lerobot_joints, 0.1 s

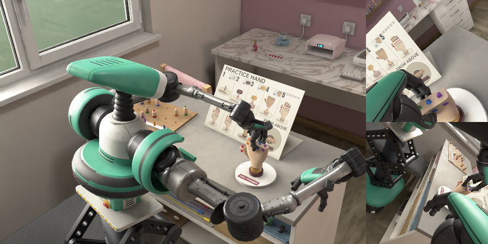R joints 122 95 -100 79 -57 113 82, 329 -529 175, 1 0 -100, -6 100 0, 65, tips 15 7 124, 24 87 126, 7 87 125, -10 41 66, -21 39 60. L joints 106 -15 -92 71 62 -92 92, 480 -205 143, 0 1 -100, -99 -13 0, 20, tips 13 -27 124, 22 -62 125, 5 -63 125, -10 -43 56, -22 -42 51. Torso joints 240. Base. Camera -523 -998 1037, 54 66 -52, 75 -65 -5
{"right_j1.pos": 122.3, "right_j2.pos": 95.3, "right_j3.pos": -100.2, "right_j4.pos": 79.4, "right_j5.pos": -56.8, "right_j6.pos": 112.5, "right_j7.pos": 82.1, "right_grip.pos": 68, "right_thumb_x.pos": 14.6, "right_thumb_y.pos": 6.9, "right_thumb_z.pos": 124.0, "right_index_x.pos": 23.7, "right_index_y.pos": 87.3, "right_index_z.pos": 125.5, "right_middle_x.pos": 6.7, "right_middle_y.pos": 87.4, "right_middle_z.pos": 125.4, "right_ring_x.pos": -9.6, "right_ring_y.pos": 40.6, "right_ring_z.pos": 66.2, "right_little_x.pos": -21.4, "right_little_y.pos": 39.0, "right_little_z.pos": 59.7, "left_j1.pos": 106.0, "left_j2.pos": -14.7, "left_j3.pos": -91.6, "left_j4.pos": 70.8, "left_j5.pos": 62.0, "left_j6.pos": -91.7, "left_j7.pos": 92.3, "left_grip.pos": 21, "left_thumb_x.pos": 13.5, "left_thumb_y.pos": -27.0, "left_thumb_z.pos": 123.7, "left_index_x.pos": 22.0, "left_index_y.pos": -62.2, "left_index_z.pos": 125.0, "left_middle_x.pos": 5.2, "left_middle_y.pos": -62.7, "left_middle_z.pos": 125.0, "left_ring_x.pos": -9.7, "left_ring_y.pos": -43.4, "left_ring_z.pos": 56.3, "left_little_x.pos": -21.7, "left_little_y.pos": -41.8, "left_little_z.pos": 50.7, "t1.pos": 239.9, "forward.pos": 0.0, "left.pos": 0.0, "turn_left.pos": 0.0}

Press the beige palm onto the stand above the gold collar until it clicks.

{"right_j1.pos": 122.4, "right_j2.pos": 95.5, "right_j3.pos": -100.0, "right_j4.pos": 79.7, "right_j5.pos": -56.9, "right_j6.pos": 112.6, "right_j7.pos": 82.3, "right_grip.pos": 68, "right_thumb_x.pos": 14.7, "right_thumb_y.pos": 6.7, "right_thumb_z.pos": 124.0, "right_index_x.pos": 23.7, "right_index_y.pos": 87.5, "right_index_z.pos": 125.5, "right_middle_x.pos": 6.7, "right_middle_y.pos": 87.5, "right_middle_z.pos": 125.4, "right_ring_x.pos": -9.6, "right_ring_y.pos": 40.6, "right_ring_z.pos": 66.3, "right_little_x.pos": -21.2, "right_little_y.pos": 39.5, "right_little_z.pos": 59.2, "left_j1.pos": 106.2, "left_j2.pos": -14.5, "left_j3.pos": -91.3, "left_j4.pos": 71.3, "left_j5.pos": 62.3, "left_j6.pos": -92.4, "left_j7.pos": 92.4, "left_grip.pos": 6, "left_thumb_x.pos": 22.4, "left_thumb_y.pos": -77.1, "left_thumb_z.pos": 95.6, "left_index_x.pos": 19.6, "left_index_y.pos": -35.3, "left_index_z.pos": 112.2, "left_middle_x.pos": 5.0, "left_middle_y.pos": -35.8, "left_middle_z.pos": 110.1, "left_ring_x.pos": -9.8, "left_ring_y.pos": -43.6, "left_ring_z.pos": 56.2, "left_little_x.pos": -21.4, "left_little_y.pos": -41.8, "left_little_z.pos": 50.7, "t1.pos": 239.7, "forward.pos": 0.0, "left.pos": -0.1, "turn_left.pos": 0.0}
